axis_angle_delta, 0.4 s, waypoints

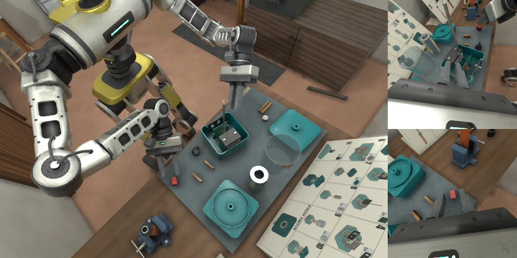R 401 -230 74, 46 -54 -71, -76 -65 0, 33. L 474 45 153, 31 -76 -57, -90 -4 -43, 12. Base. Camera 648 -292 707, -37 32 -87, 81 57 -14

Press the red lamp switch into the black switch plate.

right position: 0.0 0.0 0.0; rotation: 0.64 0.62 0.45 0.2
left position: 4.1 -4.7 -1.2; rotation: 0.34 0.88 -0.33 25.0; gripper: 0.7
base: 0.0 0.0 0.0
